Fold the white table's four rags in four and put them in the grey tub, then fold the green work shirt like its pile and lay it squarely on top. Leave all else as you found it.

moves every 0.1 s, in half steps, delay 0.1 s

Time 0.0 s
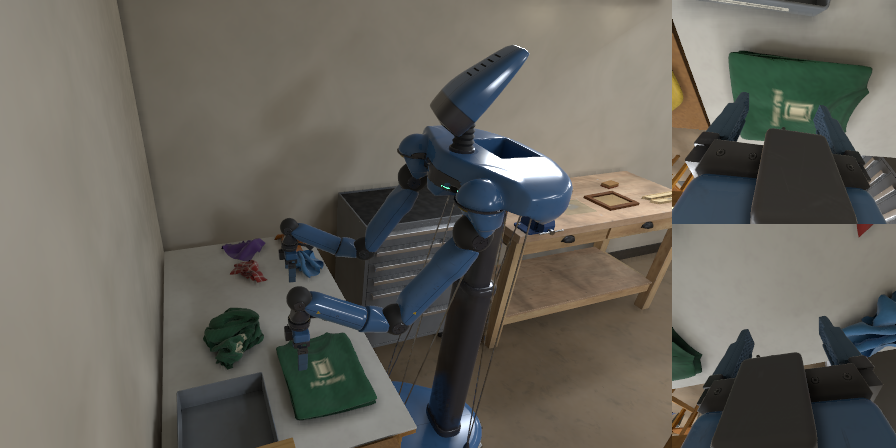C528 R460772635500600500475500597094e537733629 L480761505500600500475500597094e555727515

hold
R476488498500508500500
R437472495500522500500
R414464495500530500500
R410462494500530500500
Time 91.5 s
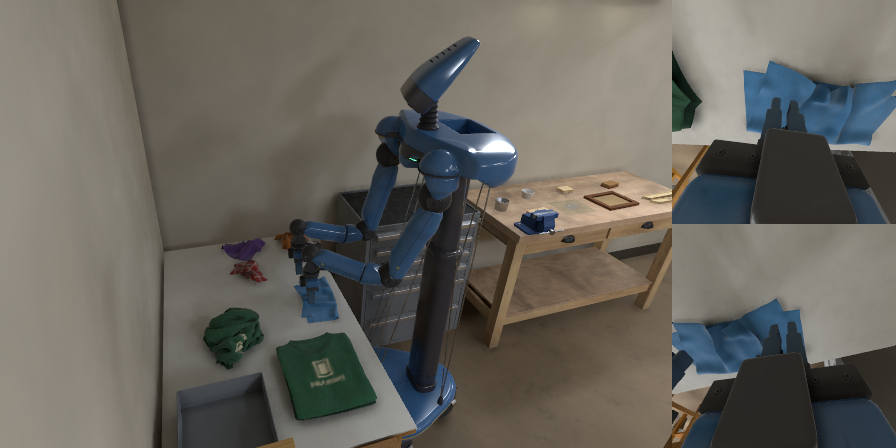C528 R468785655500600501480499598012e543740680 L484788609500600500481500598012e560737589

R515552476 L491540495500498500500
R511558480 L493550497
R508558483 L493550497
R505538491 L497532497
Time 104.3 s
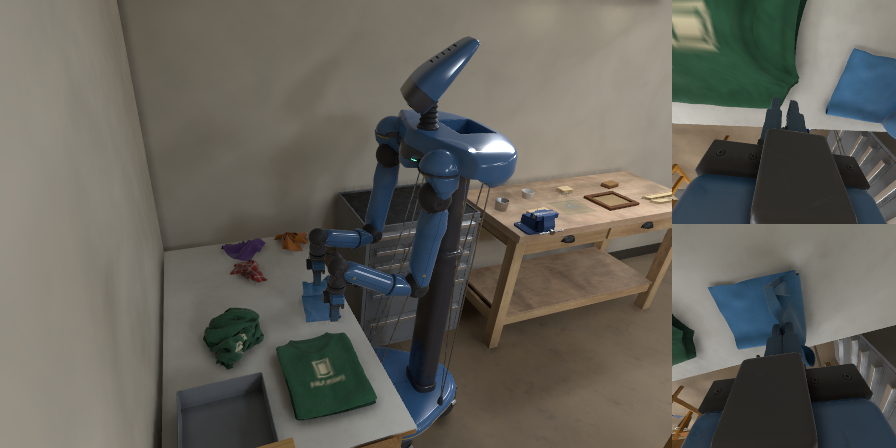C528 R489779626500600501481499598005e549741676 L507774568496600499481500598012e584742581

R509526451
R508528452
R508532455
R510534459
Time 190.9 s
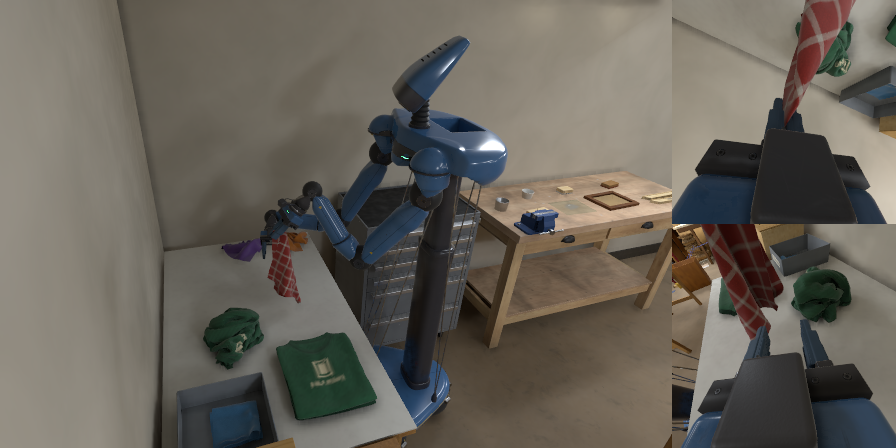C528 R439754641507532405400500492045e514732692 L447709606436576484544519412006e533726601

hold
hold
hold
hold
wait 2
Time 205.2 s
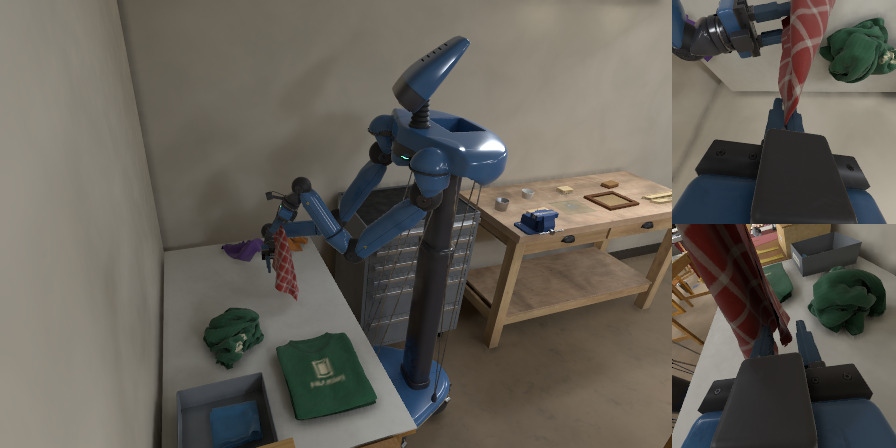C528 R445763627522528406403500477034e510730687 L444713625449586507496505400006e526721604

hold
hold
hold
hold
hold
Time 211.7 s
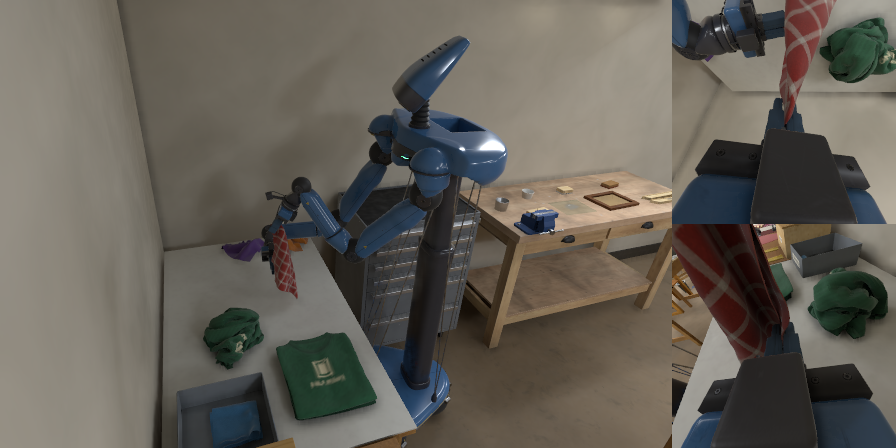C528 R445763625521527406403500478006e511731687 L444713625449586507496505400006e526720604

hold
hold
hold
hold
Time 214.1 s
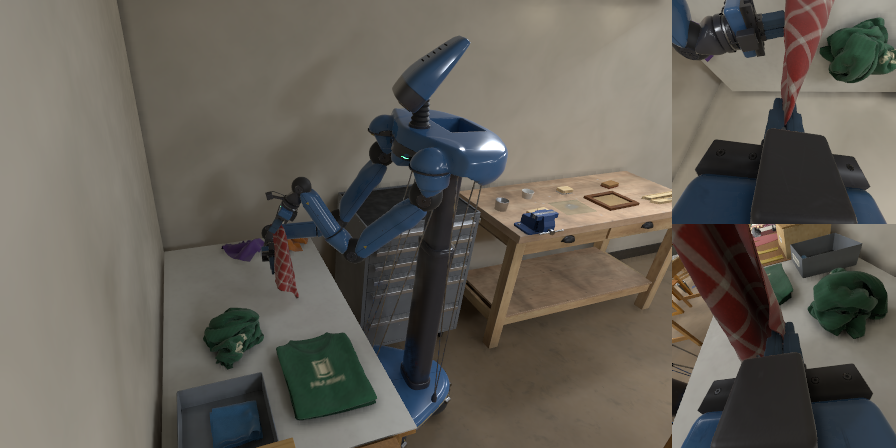C528 R445763625521527406403500478006e511731687 L444713625449586507496505400006e526720604

hold
hold
hold
hold
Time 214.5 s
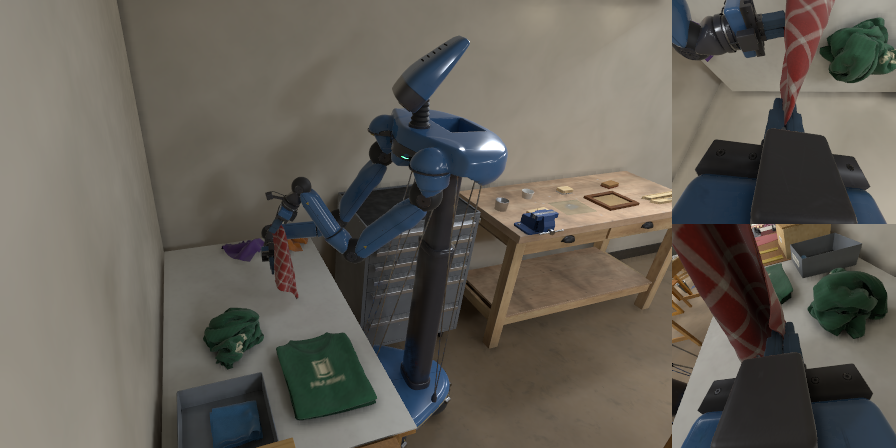C528 R445763625521527406403500478006e511731687 L444713625449586507496505400006e526720604

hold
hold
hold
hold
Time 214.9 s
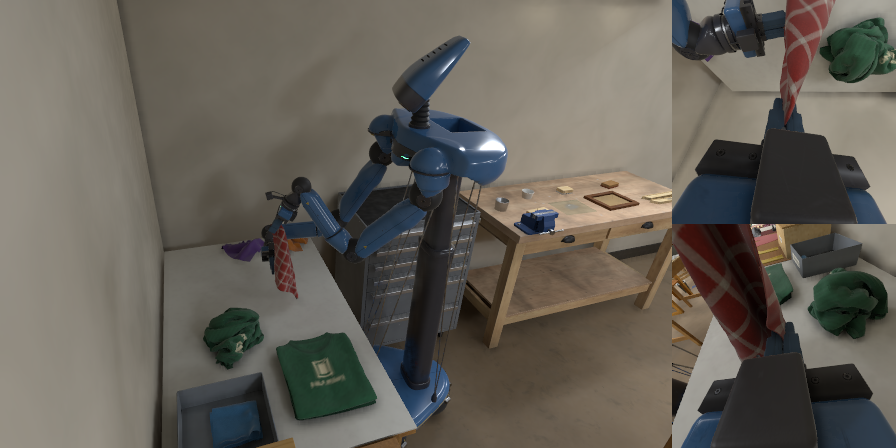C528 R445763625521527406403500478006e511731687 L444713625449586507496505400006e526720604

hold
hold
hold
hold
hold
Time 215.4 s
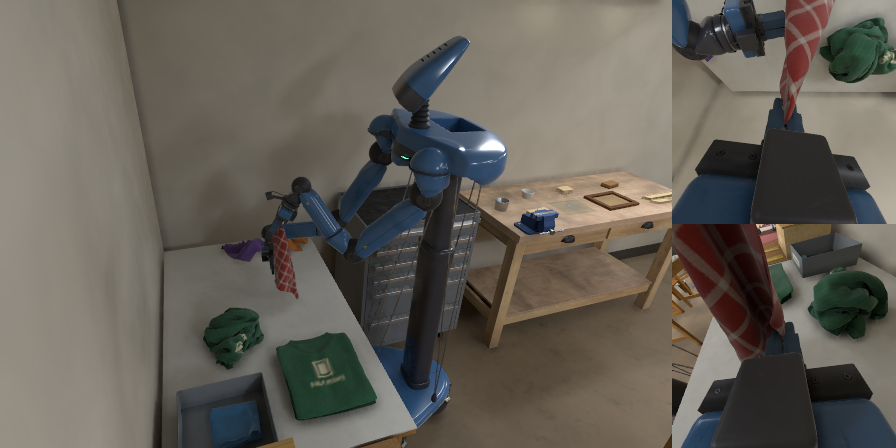C528 R445763625521527406403500478006e511731687 L444713625449586507496505400006e526720604

hold
hold
hold
R497498516509502502505 L505500491503486500505
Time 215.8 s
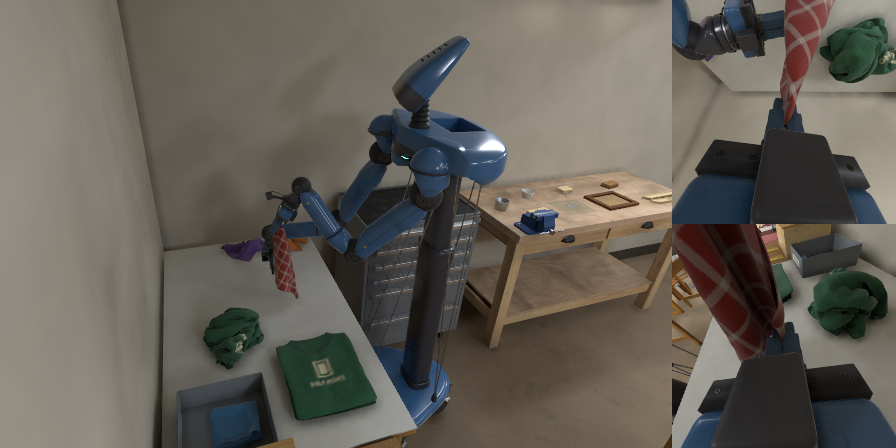C528 R445763625521527406403500478006e511731687 L444713625449586507496505400006e526720604

R495498532517504508500 L508500481507472501500
R494498536520504511500 L509500479510468500500
R494494533520504511500 L509500479510468500500
R494490533521504509500 L509500479510468500500
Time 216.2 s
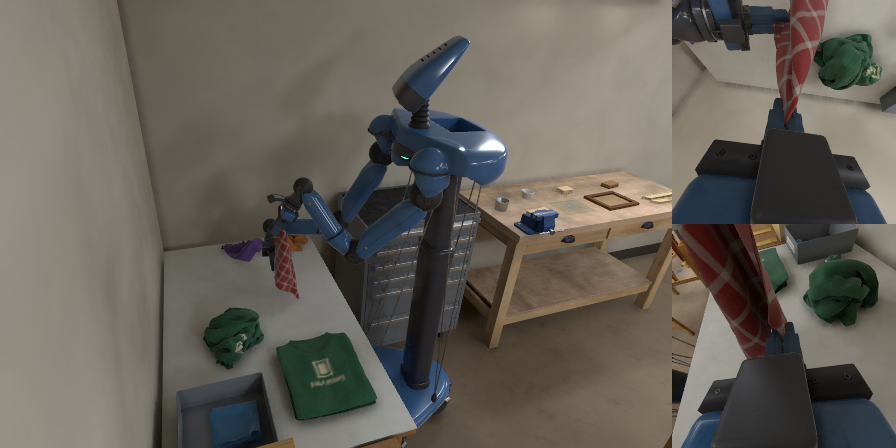C528 R444762632517539410402496480006e513732688 L445713622448585502515511402006e527721604

R495490532521504509500 L508502478509468502500
R495488529520504511500 L506502479509470505500
R494486526520504511500 L506502479511470506500
R494484526520504511500 L506502479511468506500
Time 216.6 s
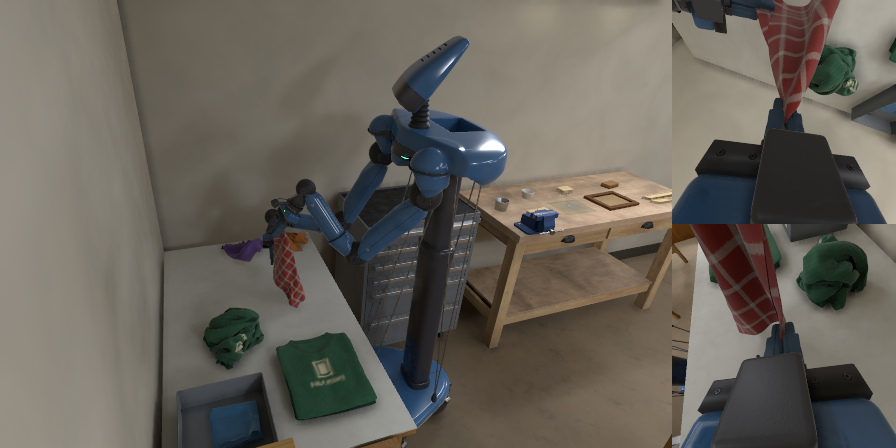C528 R442760639510554416402492483006e516733689 L447713617446584496537519409006e529723603

R494484526521504512500 L506502479509468505500
R494480523523506513500 L506504479506468499500
R494474523524506515500 L508506478503468497500
R494470523523506516500 L508508478502468501500
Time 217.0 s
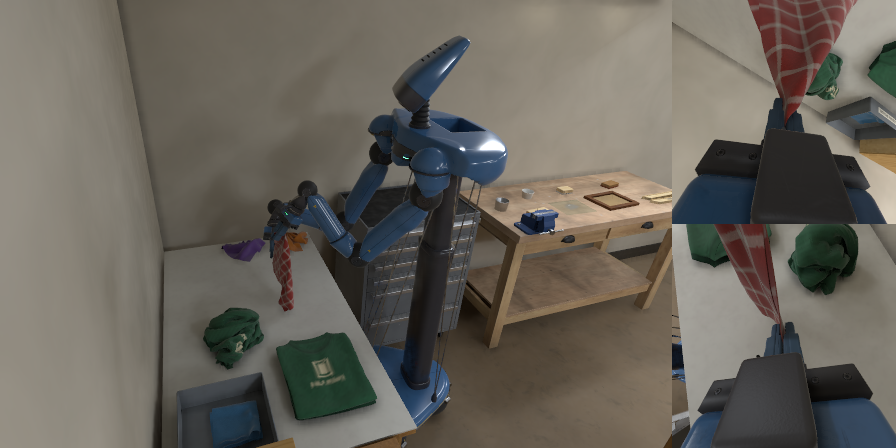C528 R441756644501568427402485485006e518734689 L448714612447584487558525423006e531724603

R494466521525506517500 L508510478503468505500
R495464519526506516500 L506510477505468507500
R495460519524508515500 L505510478505468507500
R495460519523508516500 L505510481503468505500
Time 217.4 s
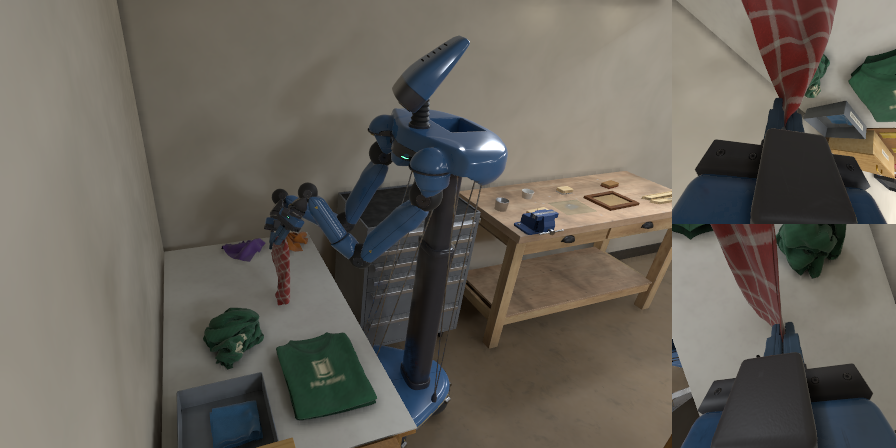C528 R440748649488580441404476486006e519735688 L449717607448582477574530440006e532725603

R495464516525506517500 L505512484503468505500
R496466515523506516500 L506512487504468508500
R496466512520506516500 L503510490504468508500
R496468512519504515500 L503508490504470508500
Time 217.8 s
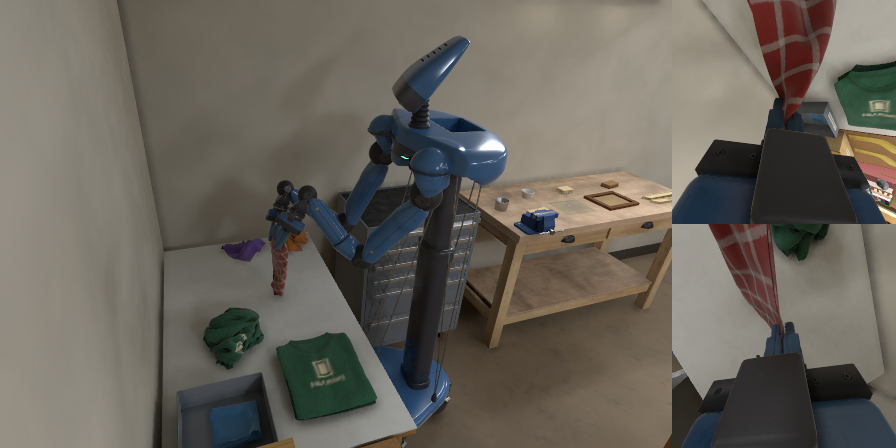C528 R439740653475587457407466486006e519735686 L450719604451580467585536461006e534727603

R496468512519504515500 L503510490505470509500
R496468512519506515500 L503512490505468509500
R497468510519506515500 L503510493505468509500
R497468510517504517500 L503510493505470509500
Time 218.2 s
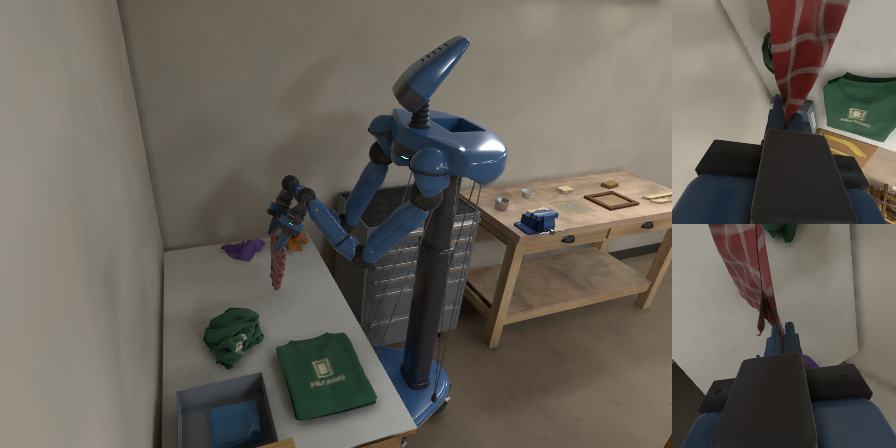C528 R438733655463588470411458484006e518734684 L451722602454579458589543483006e535727604

R498470509517504517500 L503510493505470509500
R497470507519504515500 L502512494505470509500
R498472506519504515500 L503510497507472508500
R500482503511504509500 L501506498503482505500
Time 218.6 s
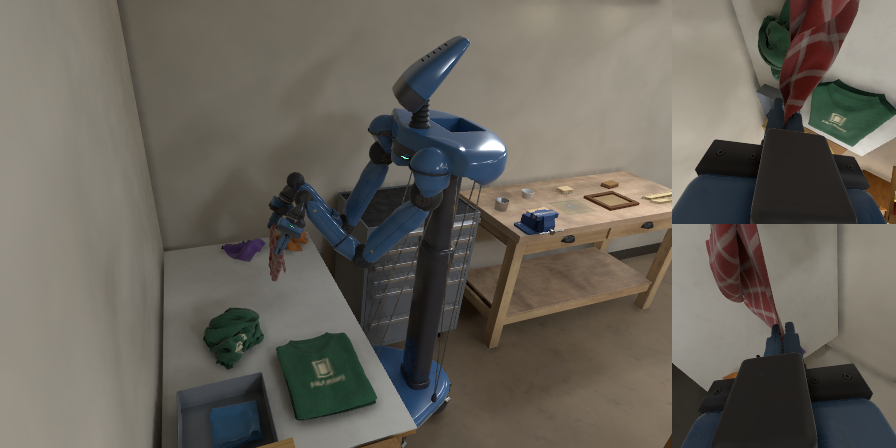C528 R437726657452586484416449480006e518734681 L451724600459577452587549505006e535727605

hold
L500500500
hold
hold
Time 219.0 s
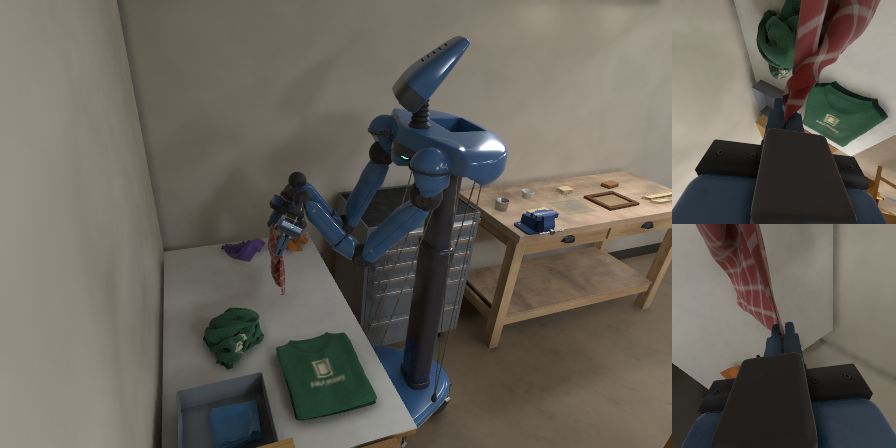C528 R437725657450585487417448480006e518734680 L451725600460577450586551510006e535726605

hold
hold
hold
hold
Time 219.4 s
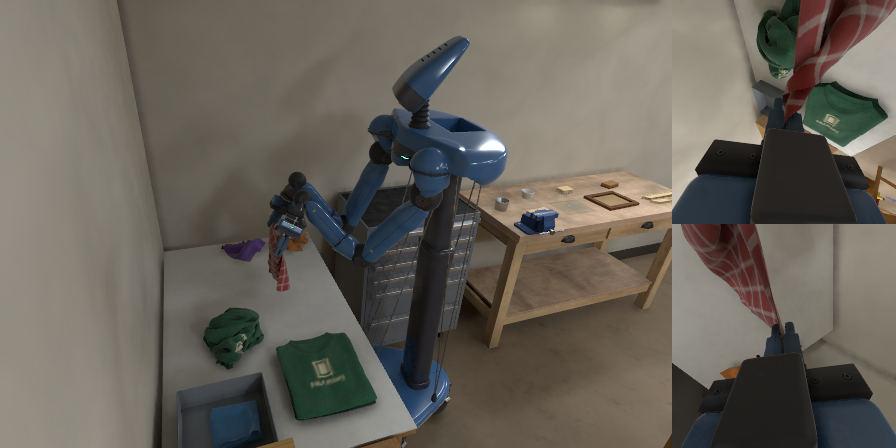C528 R437725657450585487417448480006e518734680 L451725600460577450586551510006e535726605

hold
hold
hold
hold
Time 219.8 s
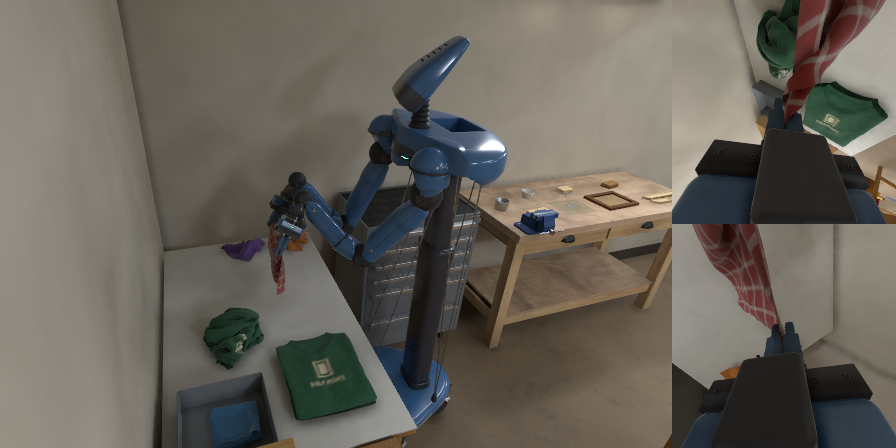C528 R437725657450585487417448480006e518734680 L451725600460577450586551510006e535726605

hold
hold
hold
hold
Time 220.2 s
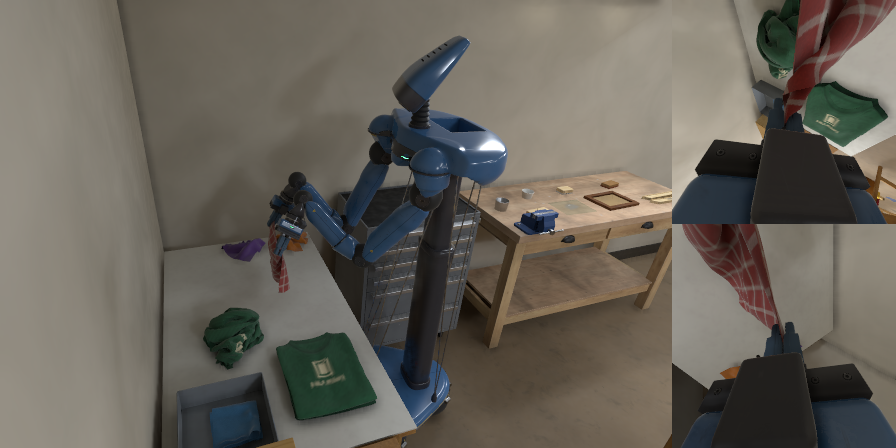C528 R437725657450585487417448480006e518734680 L451725600460577450586551510006e535726605

hold
hold
hold
hold
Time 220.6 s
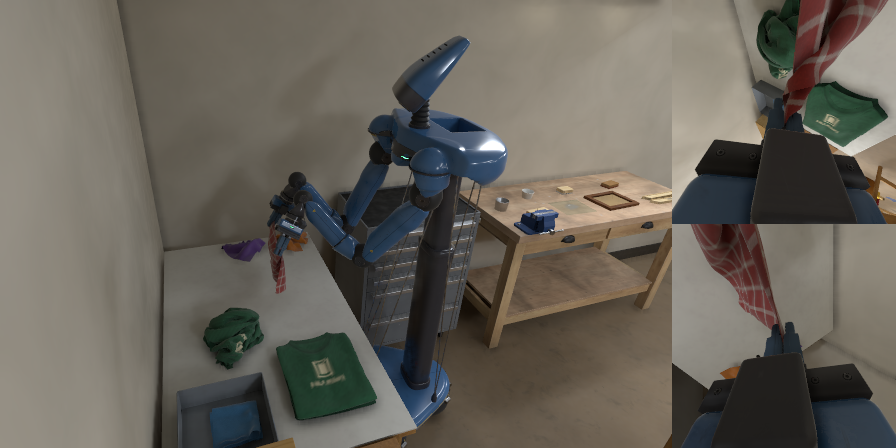C528 R437725657450585487417448480006e518734680 L451725600460577450586551510006e535726605

hold
hold
hold
hold
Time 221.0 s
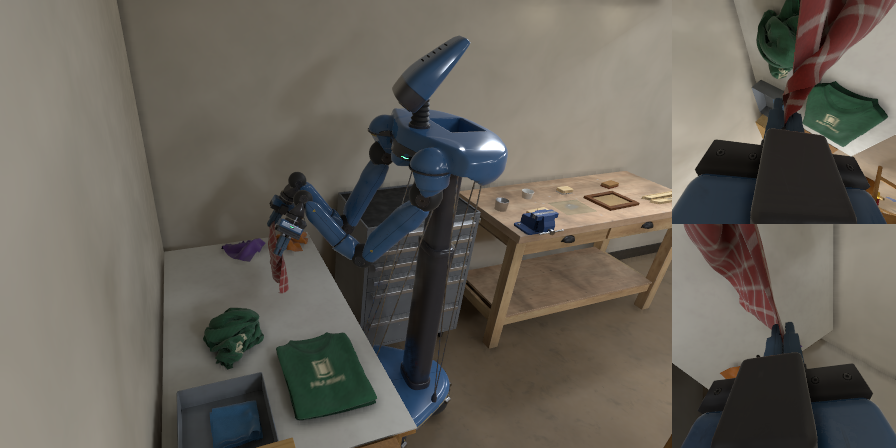C528 R437725657450585487417448480006e518734680 L451725600460577450586551510006e535726605

hold
hold
hold
hold
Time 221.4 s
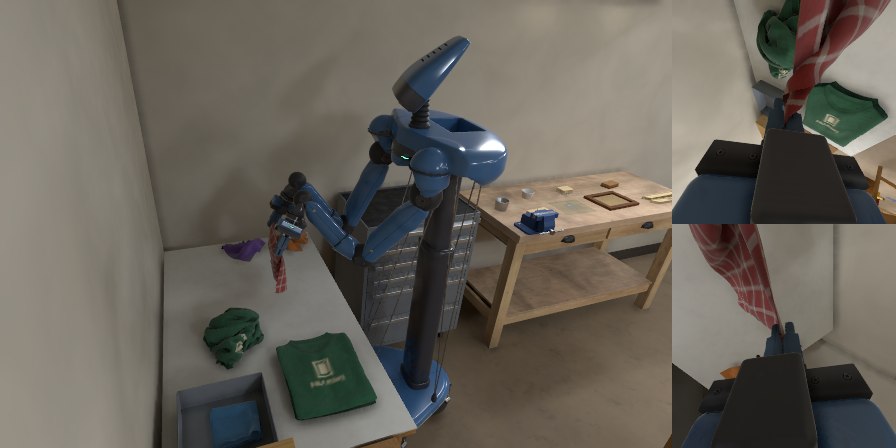C528 R437725657450585487417448480006e518734680 L451725600460577450586551510006e535726605

hold
hold
hold
hold
